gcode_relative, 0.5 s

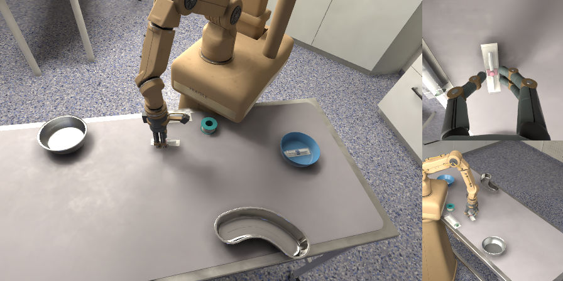R 361 7 841, -4 11 -99, 87 50 2, 19, tips 0 -17 122, 10 16 123, -10 17 123. Camera 749 339 1529, -55 -24 -80, -52 85 11

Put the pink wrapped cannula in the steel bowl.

G91 G1 X44.2 Y-72.2 Z51.3 A5.3 B-1.4 C-32.4 S4.3
